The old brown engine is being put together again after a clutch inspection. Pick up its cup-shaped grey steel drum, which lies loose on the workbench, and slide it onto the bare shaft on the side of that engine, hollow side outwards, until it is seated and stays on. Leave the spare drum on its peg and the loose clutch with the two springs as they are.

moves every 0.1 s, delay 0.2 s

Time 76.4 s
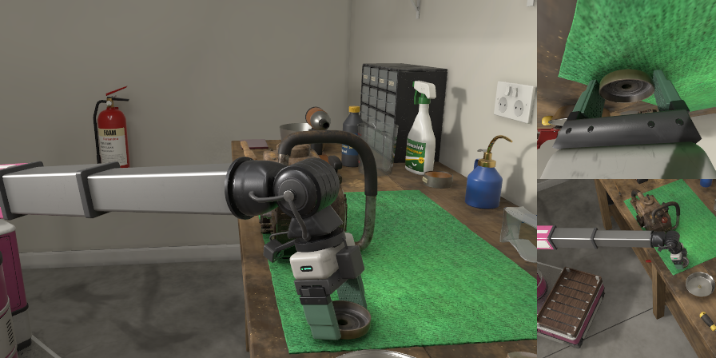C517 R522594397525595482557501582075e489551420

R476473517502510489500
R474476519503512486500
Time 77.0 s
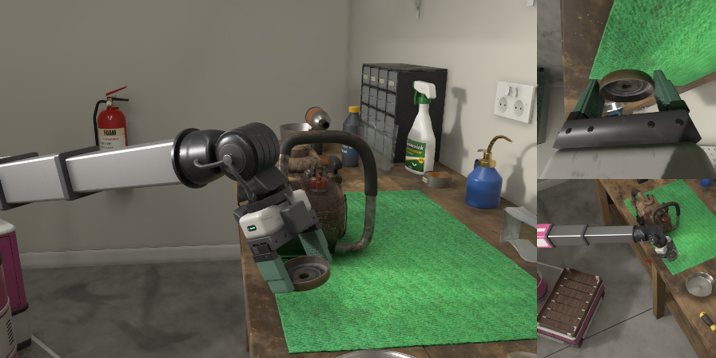C517 R509582407542589480570482569075e471544429

R479492516507511485500
R480493516507511486500
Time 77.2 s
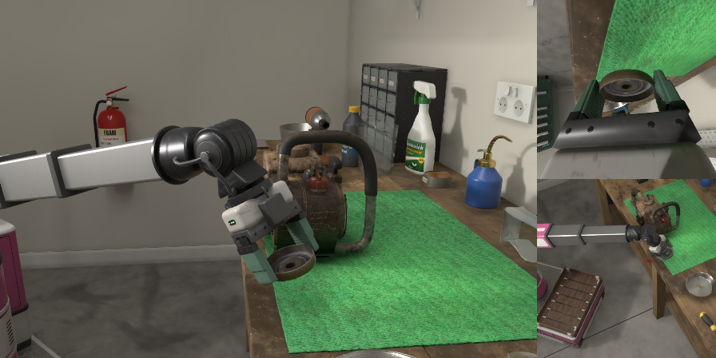C517 R503579412551584480574469559075e458544435

R480494515508511486500
R481495515508511486500
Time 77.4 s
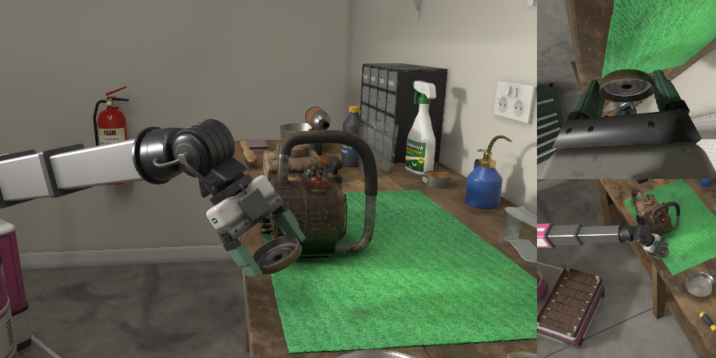C517 R499578415558579480575458551075e451545439

R481494515509511486500
R482494516509510487500
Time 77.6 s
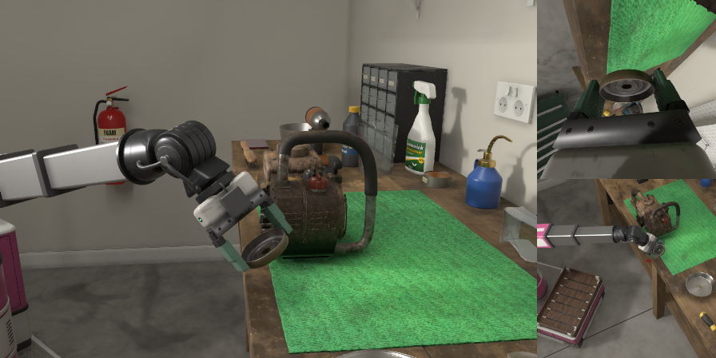C517 R495577419564574479574447542075e444546443

R483494516509510487500
R484494517510509486500
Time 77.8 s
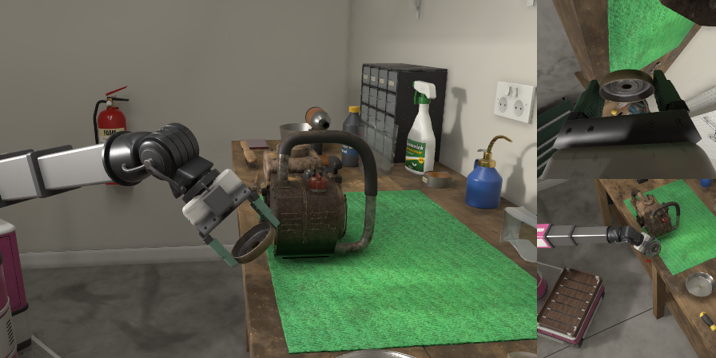C517 R491576422570568479571438533075e437548446

R485494518510509486500
R486495519511509486500
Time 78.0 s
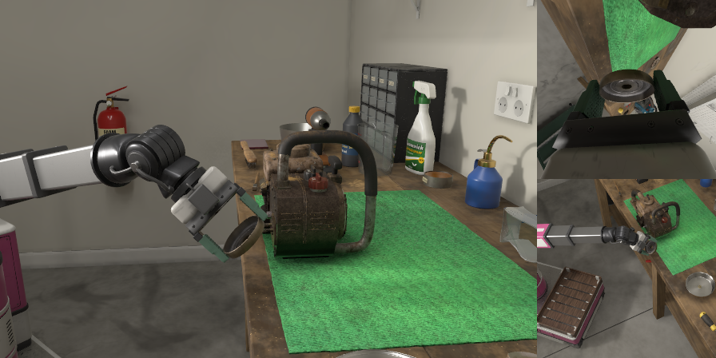C517 R488575426575563478566429523075e431550450

R488495520511509486500
R489494521511508487500
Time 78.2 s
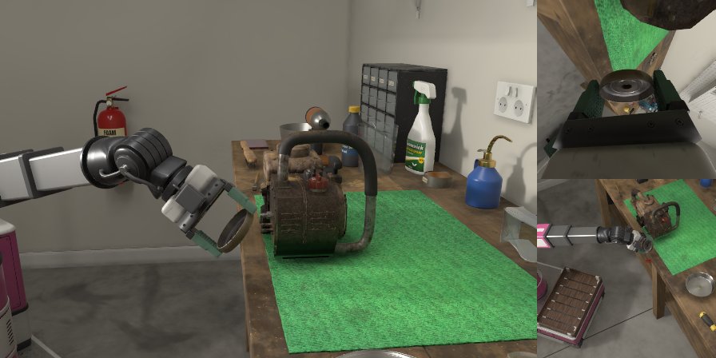C517 R485574430580556478560421513075e426552455

R490493522511507487500
R492494523512507486500
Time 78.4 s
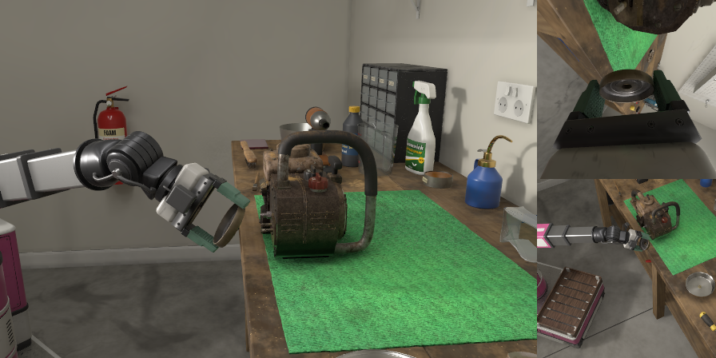C517 R483573434583550477552415503075e422554459

R494494524512507486500
R496494526513507487500
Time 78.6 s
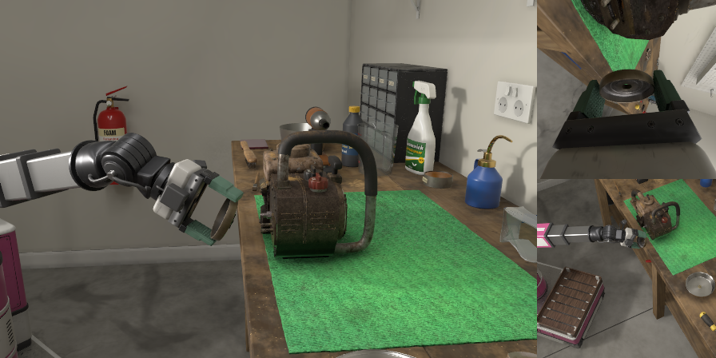C517 R481572439587543476543410492075e418556464

R498495527513506487500
R500497529513506487500
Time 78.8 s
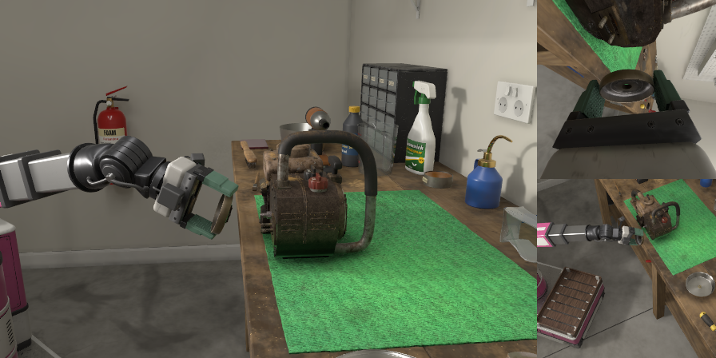C517 R480570445590537475533407482075e416558470

R502499530513506487500
R507503530513505487500
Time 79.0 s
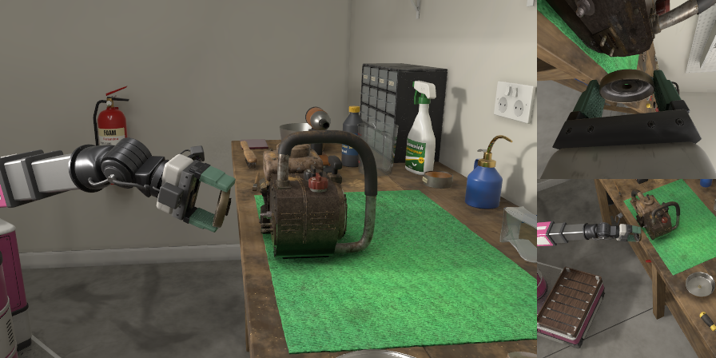C517 R480570451592530475523407471075e414560476

R511507529512504487500
R512510523509503491500
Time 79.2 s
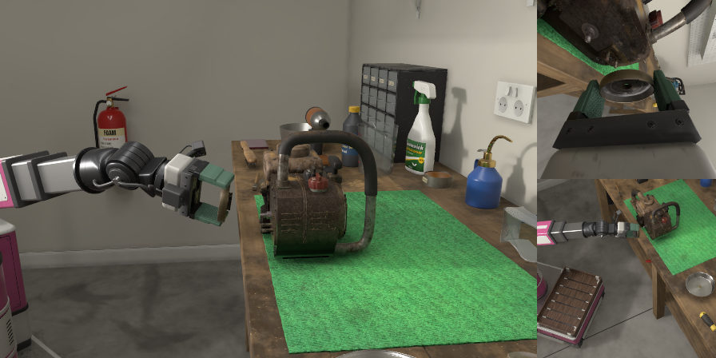C517 R481571458593524473513408462075e414563482

R511510515505502495500
R509507507
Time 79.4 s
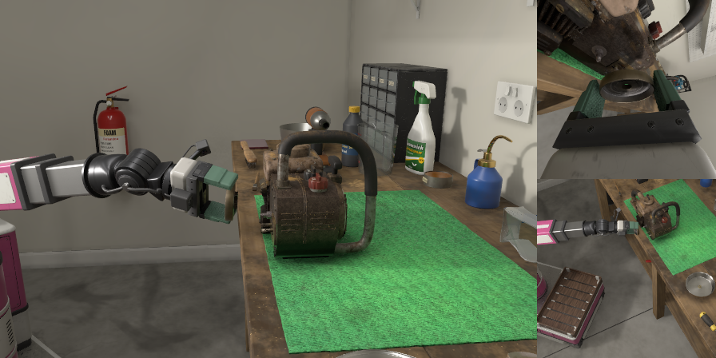C517 R484573463594519472505411455075e416568487

R505503502
hold
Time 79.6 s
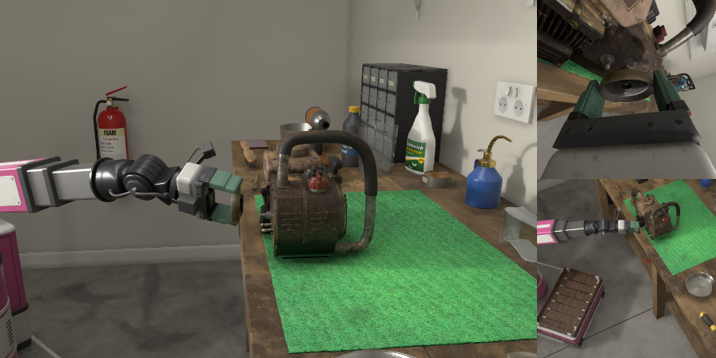C517 R486575465594517472502411454075e417570489

hold
hold
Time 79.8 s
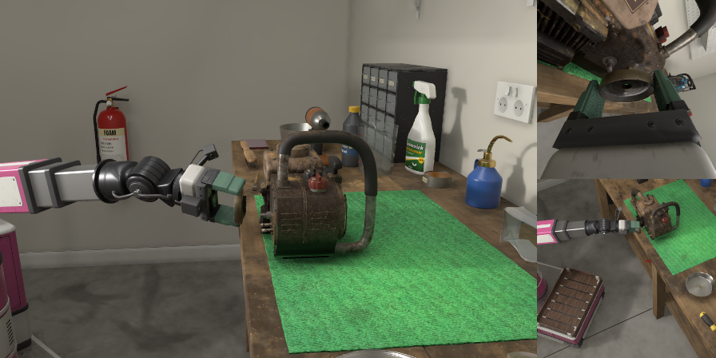C517 R486575465594518472503411454075e418570489

hold
hold
R500499500
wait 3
R502503501501500500500
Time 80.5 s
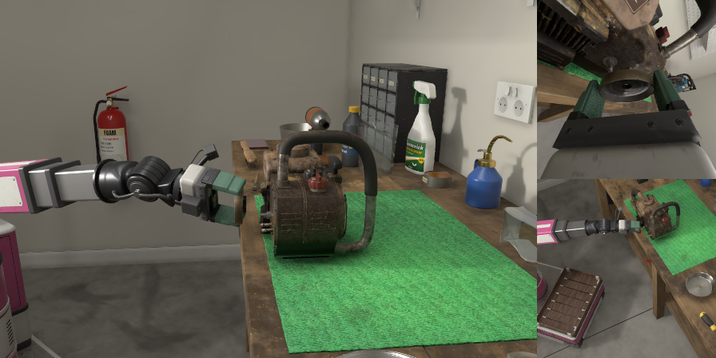C517 R486575465594518472503411454075e418570489

R505507503
R508511505
R510512506
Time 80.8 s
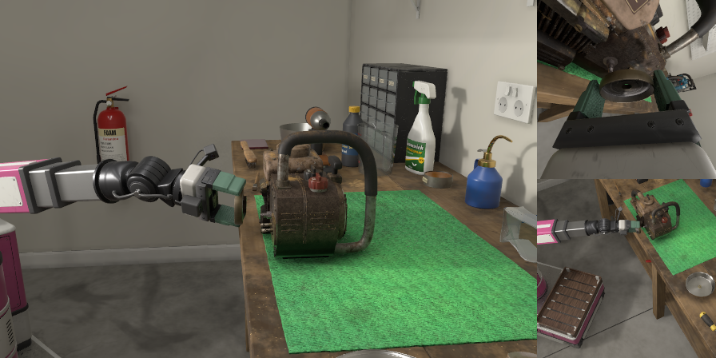C517 R487576466594518472503412453075e419571490

R511509505
R511505503
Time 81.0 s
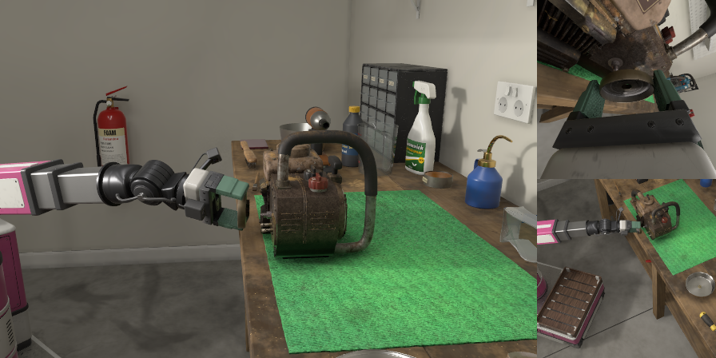C517 R489579467594518472503412453075e421574491

R510502501
R508500500
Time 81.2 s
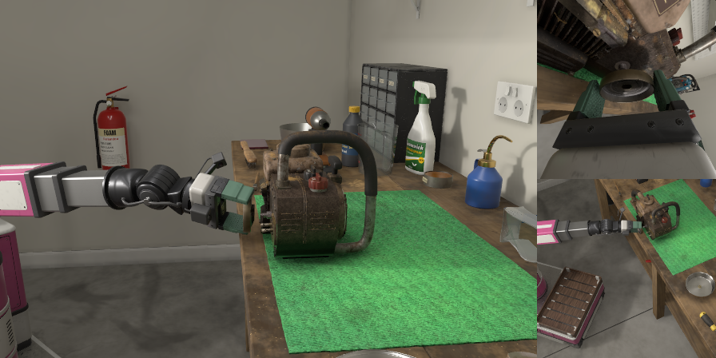C517 R491580468594518472503412453075e422574491

R507499500
R507498501
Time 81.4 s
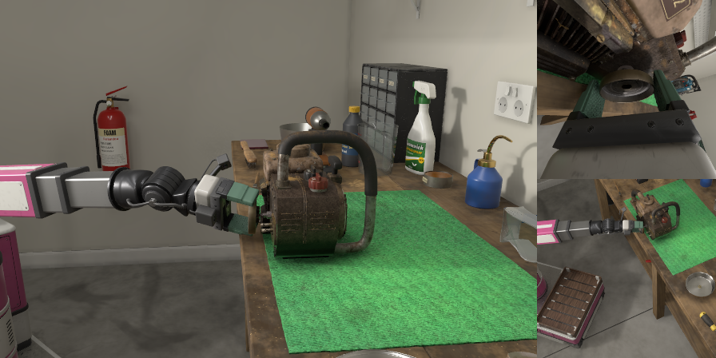C517 R493581468594518472503412453075e425575492

R506498501
R505499500
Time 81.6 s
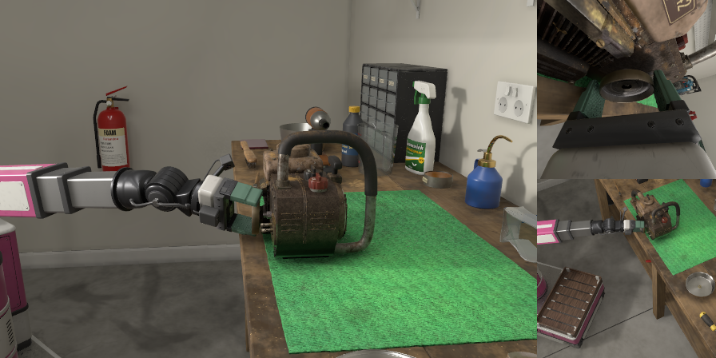C517 R495581468594518472503412453075e426575492

hold
R502500498
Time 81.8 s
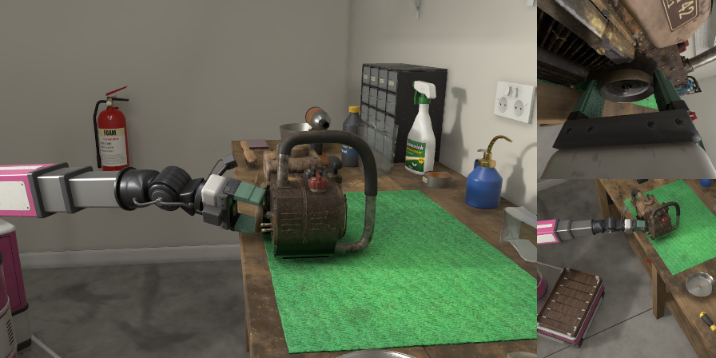C517 R496581469594518472503412453075e427575492

R502500497
R503500497
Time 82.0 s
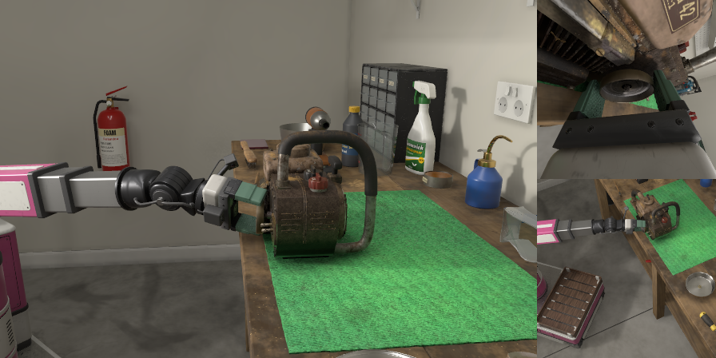C517 R496581469594518472503412453075e427575492

R503500499501498498500
R501499500501496497500
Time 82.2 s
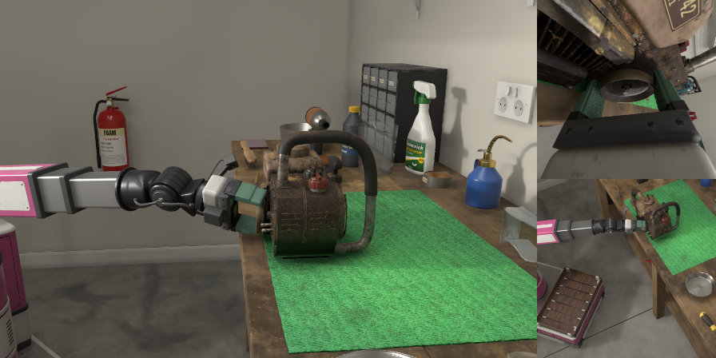C517 R496581468594518472503412453075e428575491

R500498500500496498500
R500498500500497498500
